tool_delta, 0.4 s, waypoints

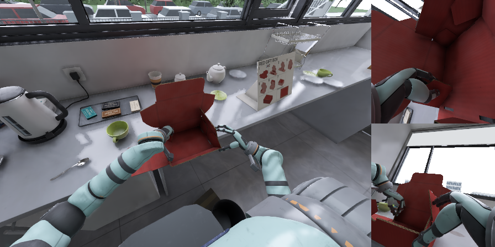R 168 443 315, -86 47 21, -23 -72 66, 81, tips 13 -11 103, 18 83 106, 3 89 105. L -68 488 349, -14 95 29, -41 21 -89, 0, tips 15 -41 102, 26 -49 104, 3 -52 104. Base. Head -25 42. Camera 1380, 4 74 67, 100 -5 0

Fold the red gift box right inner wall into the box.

R499501503495500493495t500505501i499497500m500495500 L502499502500500500500t505482491i491515493m500504498 B500500500
